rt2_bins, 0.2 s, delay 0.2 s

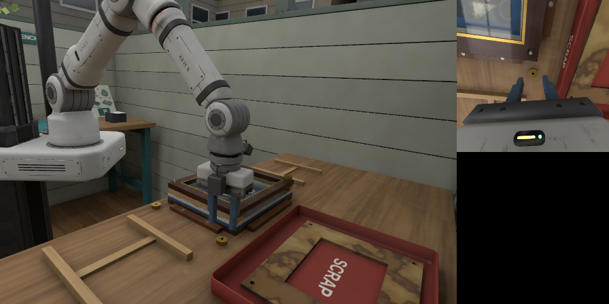R 521 -381 60, 1 0 -100, 84 -55 0, 39. Base. Camera 466 -892 351, 11 96 -26, 99 -10 5

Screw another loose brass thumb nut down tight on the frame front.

0 128 128 117 126 128 128 164 128 128 128
